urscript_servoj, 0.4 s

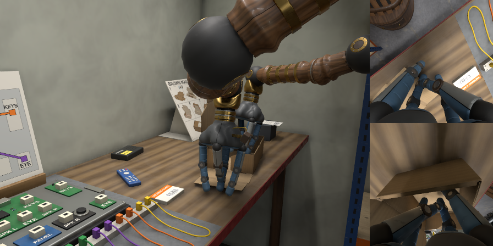R joints -22 50 40 39 -13 -86 -158, 820 -37 39, -5 30 -95, -89 42 17, 0, tips 0 29 160, 33 5 190, -1 37 190, -32 4 190. L joints 50 55 -103 93 52 -94 -6, 601 260 36, -12 19 -97, -55 81 23, 0, tips 0 -28 160, 32 -5 190, -1 -32 189, -32 -4 189. Torso joints 445. Base. Camera -32 815 401, 80 -56 -22, -57 -82 1
servoj([-0.3907, 0.8727, 0.7064, 0.6848, -0.2251, -1.5036, -2.7503]) # right
rq_move(255) # right
set_thumb([0.000, 0.029, 0.160]) # right
set_index([0.033, 0.005, 0.190]) # right
set_middle([-0.001, 0.037, 0.190]) # right
set_ring([-0.032, 0.004, 0.190]) # right
servoj([0.8701, 0.9619, -1.7922, 1.6200, 0.9058, -1.6430, -0.1066]) # left
rq_move(255) # left
set_thumb([0.000, -0.028, 0.160]) # left
set_index([0.032, -0.005, 0.190]) # left
set_middle([-0.001, -0.032, 0.189]) # left
set_ring([-0.032, -0.004, 0.189]) # left
set_torso([0.445])
set_base([0.000, 0.000, 0.0000])

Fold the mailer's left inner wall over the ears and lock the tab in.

servoj([-0.3862, 0.8613, 0.7132, 0.6744, -0.2141, -1.4763, -2.7689]) # right
set_thumb([0.000, 0.030, 0.159]) # right
set_index([0.059, -0.008, 0.192]) # right
set_middle([-0.001, 0.034, 0.190]) # right
servoj([0.9584, 0.9385, -1.8041, 1.6737, 0.8828, -1.5446, -0.1384]) # left
set_thumb([0.000, -0.029, 0.158]) # left
set_middle([-0.001, -0.033, 0.188]) # left
set_ring([-0.032, -0.003, 0.190]) # left
set_torso([0.444])
set_base([0.000, 0.000, 0.0001])
